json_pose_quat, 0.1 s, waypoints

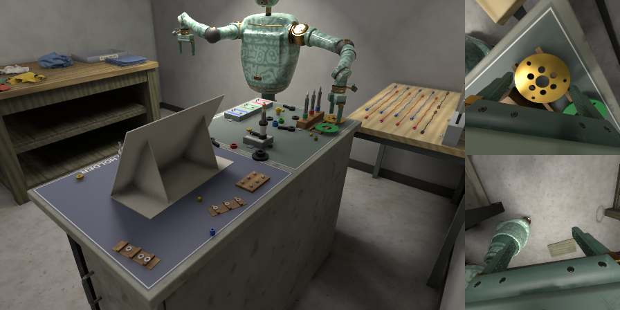R 321 -477 224, 0 0 -100, 0 -100 0, 110. L 397 628 36, 0 0 -100, 79 61 0, 110. Base. Camera 1874 1103 578, -70 -54 -46, -61 80 0
{"right": {"position": [0.321, -0.477, 0.224], "rotation": [0.000, 1.000, 0.000, -0.001], "gripper": 0.110}, "left": {"position": [0.397, 0.628, 0.036], "rotation": [0.001, -0.442, -0.897, 0.001], "gripper": 0.110}, "base": [0.000, 0.000, 0.000]}

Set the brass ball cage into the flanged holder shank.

{"right": {"position": [0.320, -0.477, 0.224]}, "left": {"position": [0.397, 0.628, 0.028]}}
